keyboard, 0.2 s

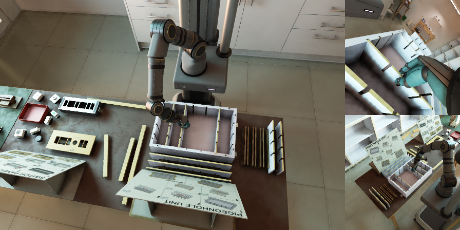R -28 1007 475, 4 100 0, 99 -4 -13, 3, tips 12 32 105, 18 48 105, 2 47 105. Base. Camera 1079, -7 88 47, 100 8 0

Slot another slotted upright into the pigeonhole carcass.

> d1 r1 z2 thumb 0 -1 -1 index 1 3 0 middle 1 2 0
